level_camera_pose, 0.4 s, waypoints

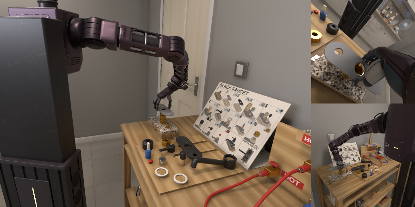R 53 348 979, -1 100 1, -94 -1 -33, 59, tips 12 5 104, 18 75 105, 3 76 105, -10 76 102, -23 72 92. Base. Camera 474, 1 31 95, 100 -3 0
R513587495499600501406499467059t500500500i500500500m500500500r500500500l500500500 B500500500

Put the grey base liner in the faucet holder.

R513595495499600501406499467044t501527496i500485499m500492499r500496500
